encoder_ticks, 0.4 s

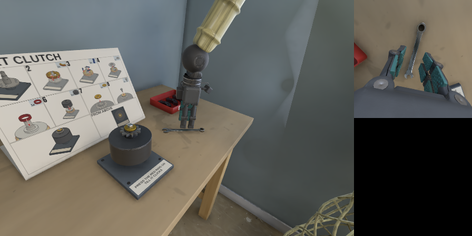R joints 140 25 -10 112 -29 -26 8, 637 -455 49, -1 0 -100, 9 100 0, 44. Torso joints 669. Camera 804 76 375, -20 -84 -50, -98 18 10
3635,2329,1937,3325,1718,1756,2140,44,669

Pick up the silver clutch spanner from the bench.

3608,2331,1945,3322,1706,1776,2125,44,669
